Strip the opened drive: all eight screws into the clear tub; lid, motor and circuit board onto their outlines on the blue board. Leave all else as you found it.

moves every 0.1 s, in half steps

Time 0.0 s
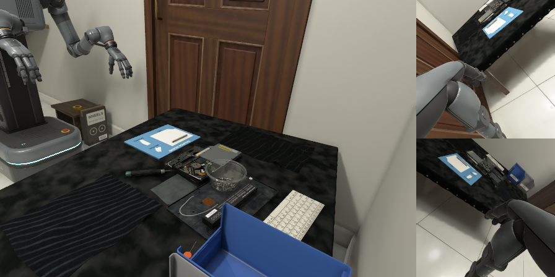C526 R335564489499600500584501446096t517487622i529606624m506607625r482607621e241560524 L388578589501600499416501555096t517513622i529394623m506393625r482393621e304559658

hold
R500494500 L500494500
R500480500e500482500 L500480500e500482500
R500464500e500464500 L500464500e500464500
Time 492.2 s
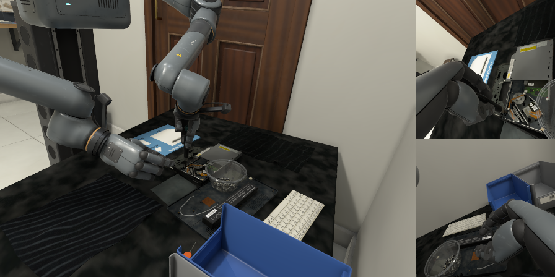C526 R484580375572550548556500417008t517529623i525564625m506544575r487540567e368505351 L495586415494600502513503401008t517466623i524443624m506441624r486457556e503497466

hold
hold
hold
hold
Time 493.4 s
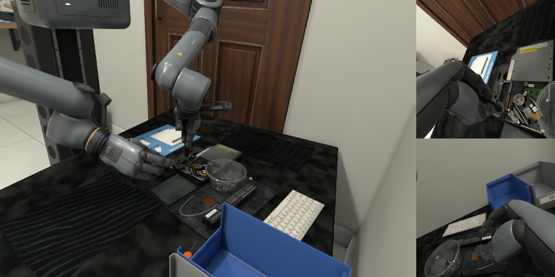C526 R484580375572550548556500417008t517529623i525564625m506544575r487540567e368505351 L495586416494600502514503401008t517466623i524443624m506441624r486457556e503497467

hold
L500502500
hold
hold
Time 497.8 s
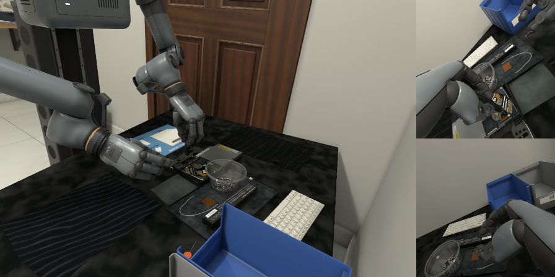C526 R484580375572550548556500417008t517529623i525564625m506544575r487540567e368505351 L494584415503600505428499569008t516466623i524443624m506441624r486457556e470539518

L501496501494620506500e605424570
L504496504494618506500
L506496503494606506500
L508498500496596504500
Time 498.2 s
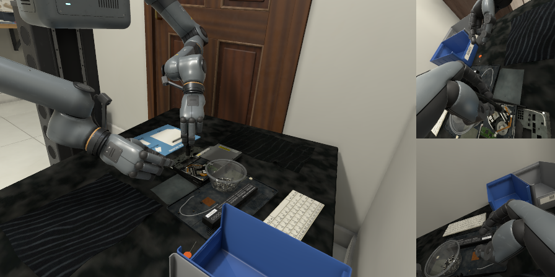C526 R484580375572550548556500417008t517529623i525564625m506544575r487540567e368505351 L494584415503600500503500600008t516466623i524443624m506441624r486457556e493521528

L508496500496590504500
L499496499497586506500
L489494494497588506500
L490496496496592504500
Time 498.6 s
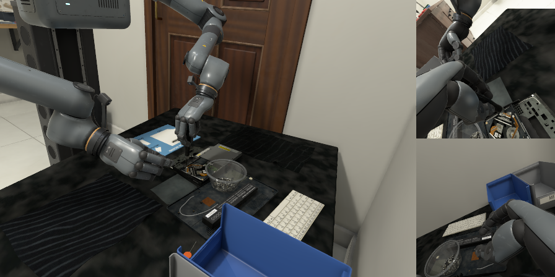C526 R484580375572550548556500417008t517529623i525564625m506544575r487540567e368505351 L494584415500600497564502577008t516466623i524443624m506441624r486457556e509504518

L496496499496594504500
L501498501497602506500
L506500503497610506500
L507500501494616506500
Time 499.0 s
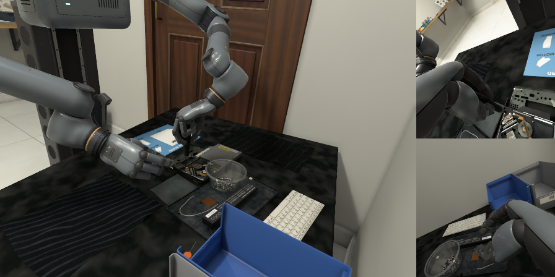C526 R484580375572550548556500417008t517529623i525564625m506544575r487540567e368505351 L495585416495600496599505510008t516466623i524443624m506441624r486457556e510504500

L506500500496618504500
L503498497497620503500e476488384
L501498496497618503500
L501500496497616500500
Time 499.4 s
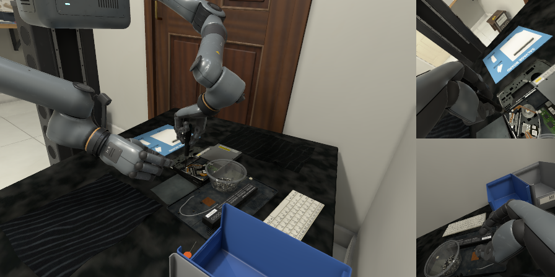C526 R484580375572550548556500417008t517529623i525564625m506544575r487540567e368505351 L495585416491600499571506430008t516466623i524443624m506441624r486457556e506503477

L500500497496618499500e477482435
L499500499497600497500
L496502499499566496500
L497506500499534496500
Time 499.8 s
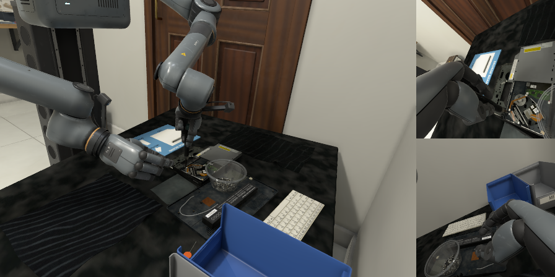C526 R484580375572550548556500417008t517529623i525564625m506544575r487540567e368505351 L495585415493600502516503401008t516466623i524443624m506441624r486457556e502500468

R501500501
R500500500 L499502499499504499500
L499502499
L499502501500500500500
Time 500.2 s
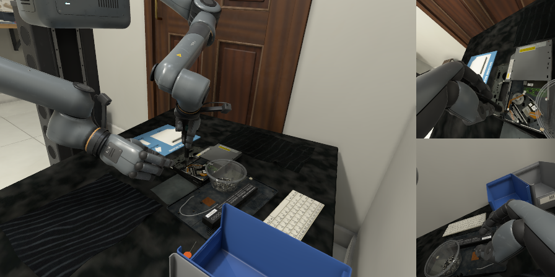C526 R484580375572550548556500417008t517529623i525564625m506544575r487540567e368505351 L495586415494600502513503401008t516466623i524443624m506441624r486457556e502500468

hold
hold
L500500500
hold
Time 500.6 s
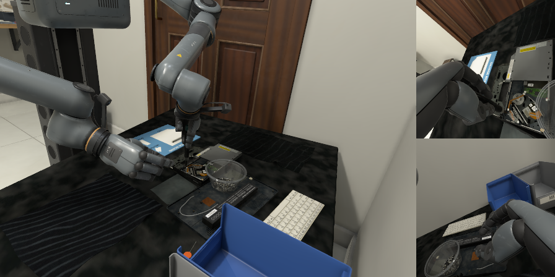C526 R484580375572550548556500417008t517529623i525564625m506544575r487540567e368505351 L495586416494600502513503401008t516466623i524443624m506441624r486457556e502500468

hold
hold
hold
L500496500
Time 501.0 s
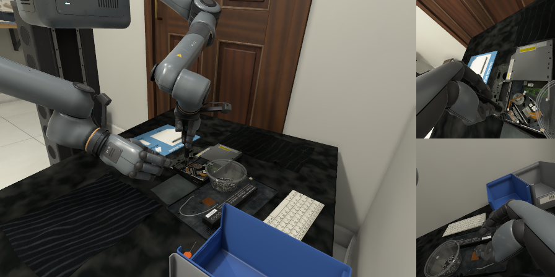C526 R484580375572550548556500417008t517529623i525564625m506544575r487540567e368505351 L495586416494600502513503401008t516466623i524443624m506441624r486457556e502500468

L499494501t506464482m500519490
L499498501
L500504500
hold
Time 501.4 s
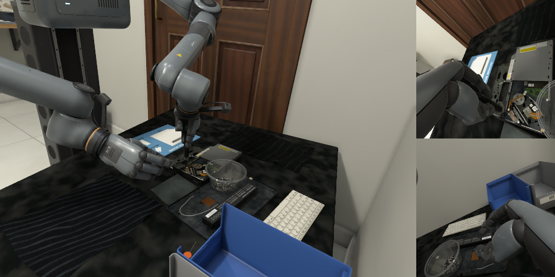C526 R484580375572550548556500417008t517529623i525564625m506544575r487540567e368505351 L495586416494600502513503401008t516466623i524442624m506441624r486457556e502500468

hold
hold
L497496500
L497494500
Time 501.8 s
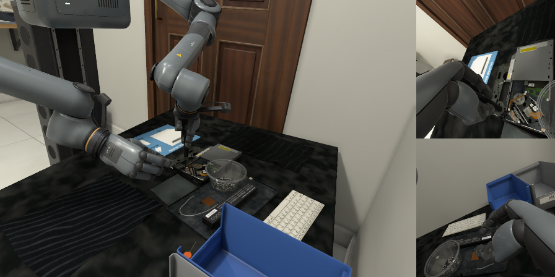C526 R484580375572550548556500417008t517529623i525564625m506544575r487540567e368505351 L495586416494600502513503401008t516466623i524442624m506441624r486457556e502500468

L499498499
L500504500
hold
hold
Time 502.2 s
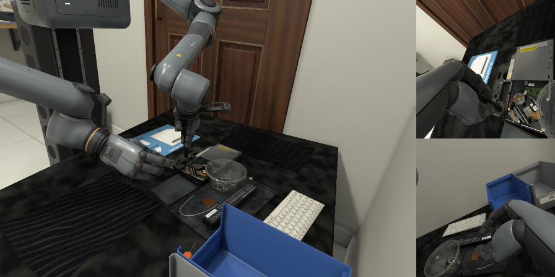C526 R484580375572550548556500417008t517529623i525564625m506544575r487540567e368505351 L495586416494600502513503401008t516466623i524442624m506441624r486457556e502500468

hold
hold
hold
hold
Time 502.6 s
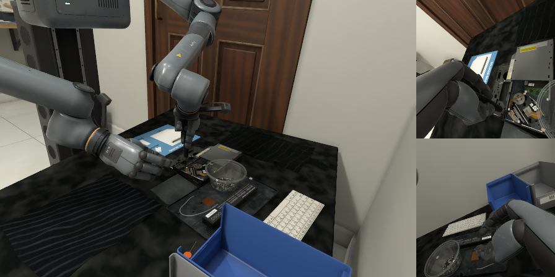C526 R484580375572550548556500417008t517529623i525564625m506544575r487540567e368505351 L495586416494600502513503401008t516466623i524442624m506441624r486457556e502500468

hold
hold
L501502501500480500500
L501504501500456500500
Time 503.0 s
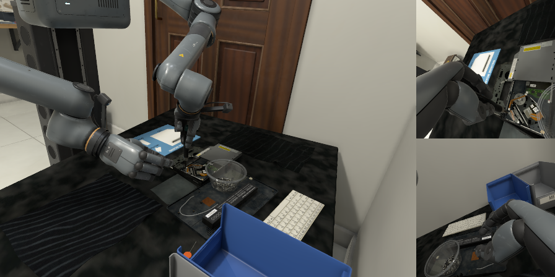C526 R484580375572550548556500417008t517529623i525564625m506544575r487540567e368505351 L495587416494600501524503403008t516466623i524442624m506441624r486457556e502501469

L503504503500426500500
L501502504500402500500e520510545
L500502506500390500500
L497500506500388500500
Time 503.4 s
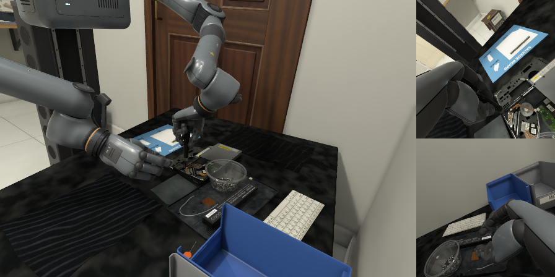C526 R484580375572550548556500417008t517529623i525564625m506544575r487540567e368505351 L495587416495600497583503444008t516466623i524442624m506441624r486457556e506503478

L496500504500388500500e524510599
L497500503500388500500
L496500501500388500500
L494502500499388499500e505500612
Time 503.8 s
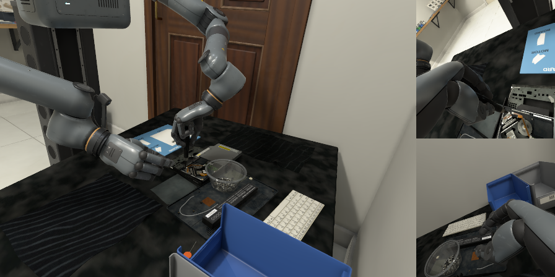C526 R484580375572550548556500417008t517529623i525564625m506544575r487540567e368505351 L494587416499600495597502525008t516466623i524442624m506441624r486457556e510505500

L493500499499392499500
L491500497499400499500e488504586
L491500497499406499500e468530581
L497500497499412499500e453550571
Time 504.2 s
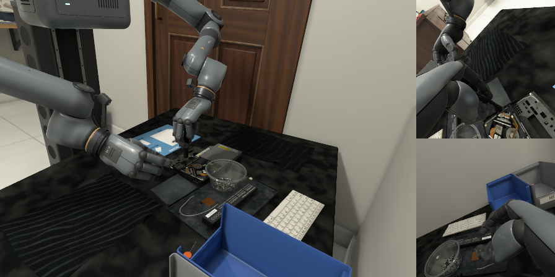C526 R484580375572550548556500417008t517529623i525564625m506544575r487540567e368505351 L493586416503600496555502584008t516466623i524442624m506441624r486457556e507507519

L503500500499412499500
L503502500497410497500e411586550
L501502499497404497500
L499502499500394497500
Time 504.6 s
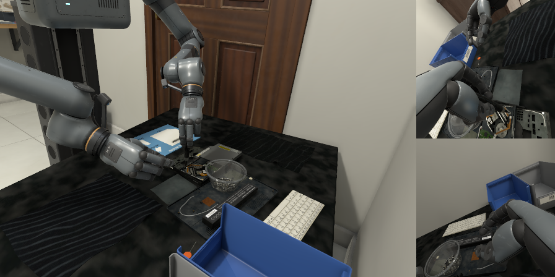C526 R484580375572550548556500417008t517529623i525564625m506544575r487540567e368505351 L493585415505600498487502599008t516466623i524443624m506441624r486457556e489524529

L499502499501388496500
L499502496500386494500
L499502496500388494500
L499502496501386496500e410540406
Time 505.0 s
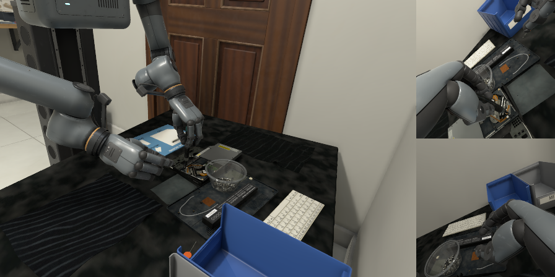C526 R484580375572550548556500417008t517529623i525564625m506544575r487540567e368505351 L494585414505600503417502556008t516466623i524443624m506441624r486457556e461542519

L499502496503384497500e462518399
L501502496503386497500e486504394
L503498497503402497500
L501490499503430497500
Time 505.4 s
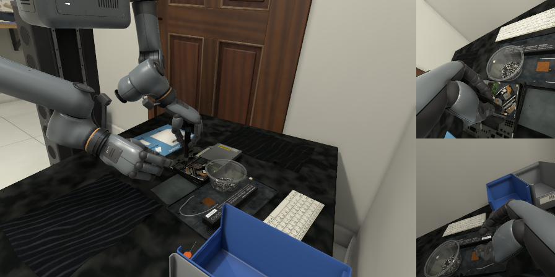C526 R484580375572550548556500417008t517529623i525564625m506544575r487540567e368505351 L494585414501600506402502482008t516466623i524442624m506441624r486457556e454544498

L500486500503484497500
L496490504500554500500e530502558
L494496506500600503500e546500604
R501498504 L494498506500616503500
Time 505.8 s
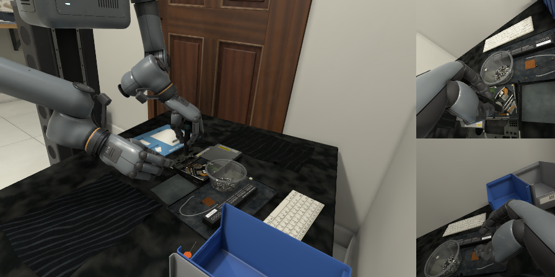C526 R484580375572550548556500417008t517529623i525564625m506544575r487540567e368505351 L494583415504600506403502525008t516466623i524442624m506441624r486457556e457544505

L499498501500618503500
R499500499 L497498500499618504500
L500496500499618504500e604438580
L501496504497616503500
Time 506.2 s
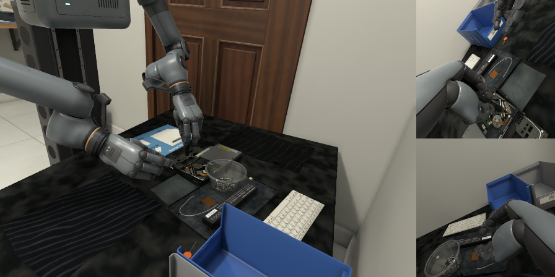C526 R483580375572550548556500417008t517529623i525564625m506544575r487540567e368505351 L493584415506600502457501591008t516466623i524442624m506441624r486457556e475535525

L506496506496610504500
L506498503497600506500e619394505
L506496500496592504500
L503494497497588503500
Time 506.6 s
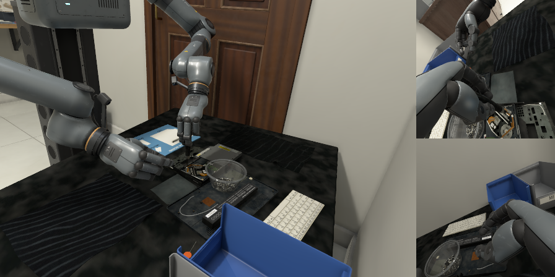C526 R484580375572550548556500417008t517529623i525564625m506544575r487540567e368505351 L494584416504600497522502597008t516466623i524442624m506441624r486457556e500514527

L494494494499586504500
L493496496499588504500
L496496499497592503500
L499498501499596504500
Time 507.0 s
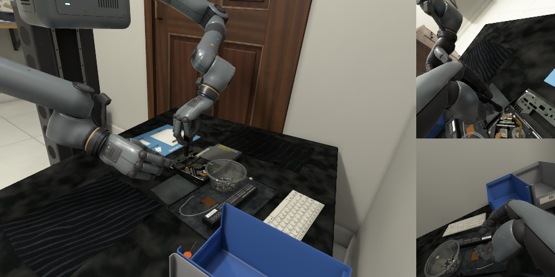C526 R483580375572550548556500417008t517529623i525564625m506544575r487540567e368505351 L493585416501600495583502556008t516466623i524442624m506441624r486457556e511502513

L503498503499602504500
L507498501499610504500
L507498499499618504500
L503500497499618504500
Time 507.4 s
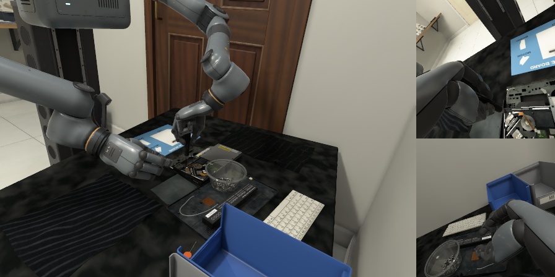C526 R484580375572550548556500417008t517529623i525564625m506544575r487540567e368505351 L495585416494600496597504477008t516466623i524442624m506441624r486457556e510504493

L501498496499618501500e479480390
L501498496497616500500
L501498496497618500500e475480420
L499500496499612499500
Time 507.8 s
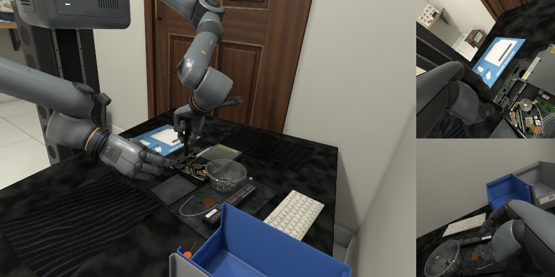C526 R483580375572550548556500417008t517529623i525564625m506544575r487540567e368505351 L495585416492600500546504411008t516466623i524442624m506441624r486457556e505500473

L499502496500586497500
L499504499500554497500
R501500501 L499504501500524497500
L500504500
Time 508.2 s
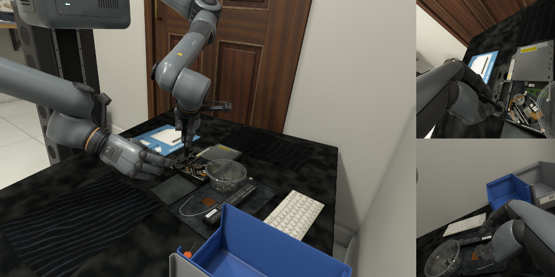C526 R484580375572550548556500417008t517529623i525564625m506544575r487540567e368505351 L495586416494600502514503401008t516466623i524442624m506441624r486457556e503499468

R500500500 L499502499500502500500
hold
L500500500
hold
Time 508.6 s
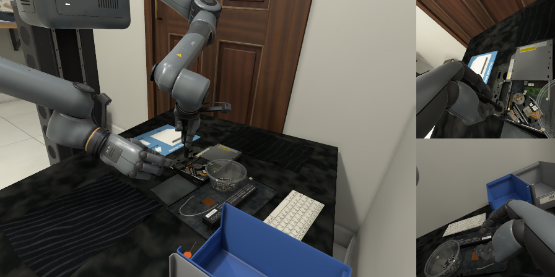C526 R484580375572550548556500417008t517529623i525564625m506544575r487540567e368505351 L495586415494600502513503401008t516466623i524442624m506441624r486457556e502499468

hold
hold
hold
hold
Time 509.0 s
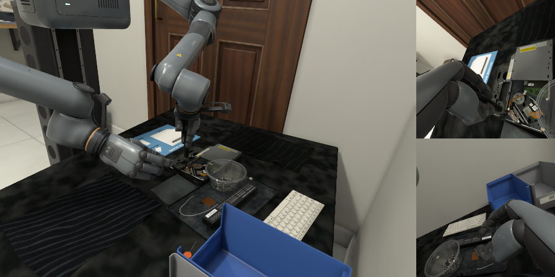C526 R484580375572550548556500417008t517529623i525564625m506544575r487540567e368505351 L495586415494600502513503401008t516466623i524442624m506441624r486457556e502499468

hold
L500496500
L499494501
L499498501
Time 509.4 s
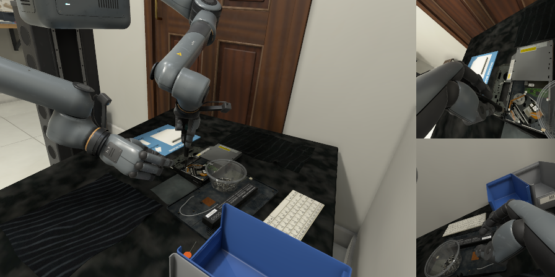C526 R484580375572550548556500417008t517529623i525564625m506544575r487540567e368505351 L495586416494600502513503401008t516466623i524442624m506441624r486457556e503499468

L500504500
hold
hold
hold
L500502500
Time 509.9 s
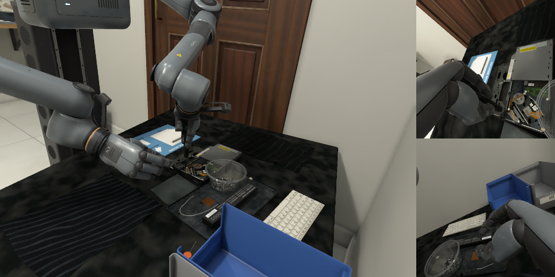C526 R484580375572550548556500417008t517529623i525564625m506544575r487540567e368505351 L495586416494600502513503401008t516466623i524442624m506441624r486457556e502499468

L500504500
L500504500
hold
hold
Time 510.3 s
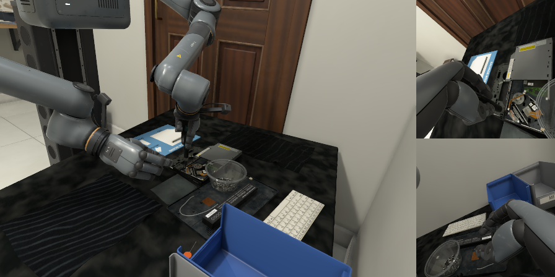C526 R484580375572550548556500417008t517529623i525564625m506544575r487540567e368505351 L495587415494600502513503401008t516466623i524442624m506441624r486457556e502500467

hold
hold
L501502501501480501500
L500502503500456500500e504502510
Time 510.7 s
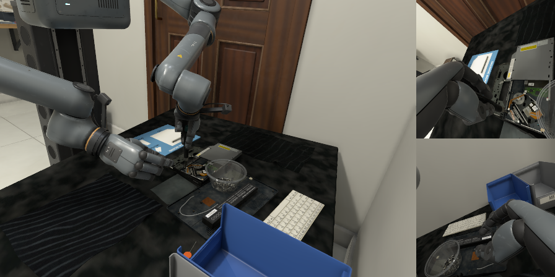C526 R484580375572550548556500417008t517529623i525564625m506544575r487540567e368505351 L495587415494600502519503402008t516466623i524442624m506441624r486457556e502500468

L500502506500426500500
L500502506500400500500
R500500500 L500500506500388500500e529512570
L499500504500388500500
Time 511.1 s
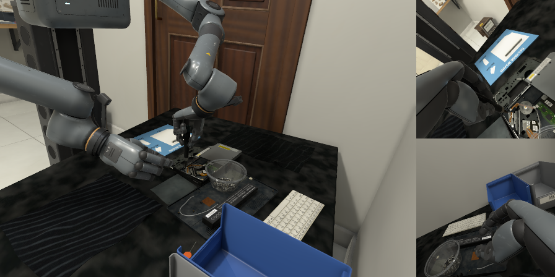C526 R484580375572550548556500417008t517529623i525564625m506544575r487540567e368505351 L495587416494600498576503435008t516466623i524442624m506441624r486457556e506502477

L497500503500386500500
L494500503500384500500e521506613
L493500501499386499500
L493500499499386499500e508494609
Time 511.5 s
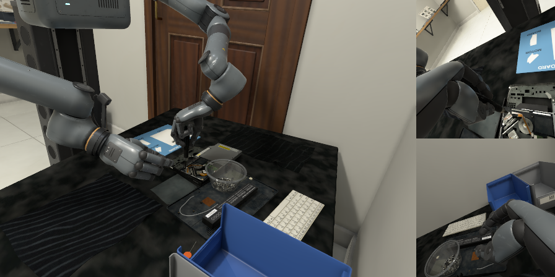C526 R484580375572550548556500417008t517529623i525564625m506544575r487540567e368505351 L494587416499600494599502516008t516466623i524442624m506441624r486457556e511503500

L493500499499394499500
L491500497499404499500
L494500497497412500500e474526575
L500500497497414500500
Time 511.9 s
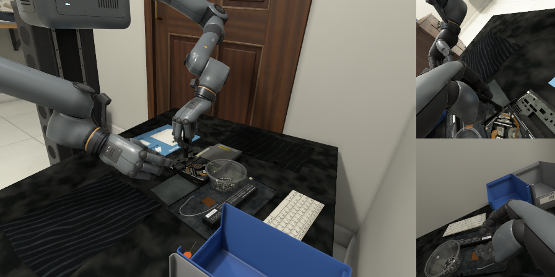C526 R484580375572550548556500417008t517529623i525564625m506544575r487540567e368505351 L492586416504600495563502578008t516466623i524442624m506441624r486457556e509504518

L503500500497414500500e438570566
L503500500499414499500
L504502501500410497500
L501502499499398496500
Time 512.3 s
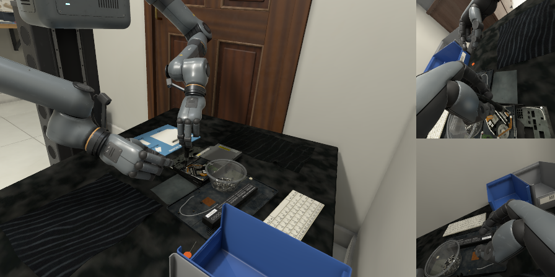C526 R484580375572550548556500417008t517529623i525564625m506544575r487540567e368505351 L493586415505600498503502600008t516466623i524443624m506441624r486457556e494521529

L499502499499388496500
L497502497501384496500
L500502494501384496500
L501502496501384496500
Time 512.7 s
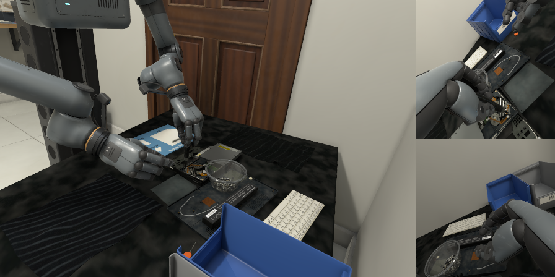C526 R483580375572550548556500417008t517529623i525564625m506544575r487540567e368505351 L494585414505600502427502568008t516466623i524442624m506441624r486457556e466541521

L500502497501384496500e434528399
L500502497501384496500e482508393
L503500497503396497500
L504492499503422497500e478496417
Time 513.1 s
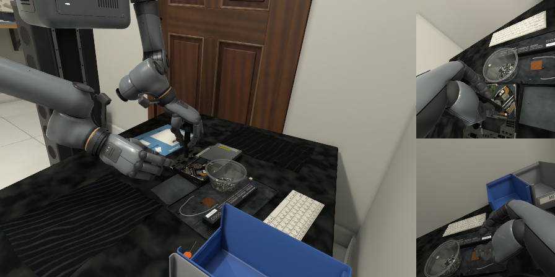C526 R484580375572550548556500417008t517529623i525564625m506544575r487540567e368505351 L494585414502600506400502492008t516466623i524442624m506441624r486457556e456544499

L500486500503470497500e494496466
L497490503501540501500e523500539
L494496506501592504500e539500594
L497498506500614503500
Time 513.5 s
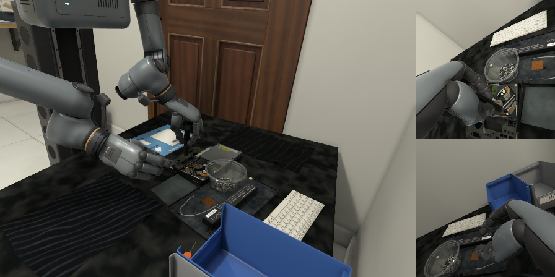C526 R484580375572550548556500417008t517529623i525564625m506544575r487540567e368505351 L494583414503600507401502510008t516466623i524442624m506441624r486457556e459544504

R501500501 L500496503499618504500
R500500500 L500496500499618504500
L500496500497616506500e598438580
R499500499 L501498504497616506500
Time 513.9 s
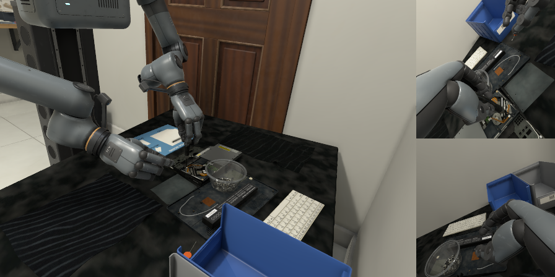C526 R484580375572550548556500417008t517529623i525564625m506544575r487540567e368505351 L493584415505600503444500583008t516466623i524442624m506441624r486457556e476535524

L504496504496614504500e619400539
L507496501496602504500t507465483i499518492m500520489
L508496500496592504500
L504496499496586504500
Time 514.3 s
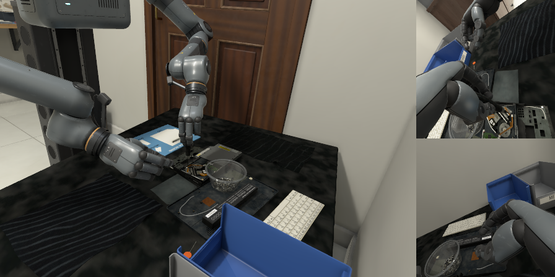C526 R484580375572550548556500417008t517529623i525564625m506544575r487540567e368505351 L494584416504600498518501598008t517466623i524442624m506441624r486457556e500514527

L497494494496584504500
L491494494499584504500
L494496497499588504500
L497498500497592503500
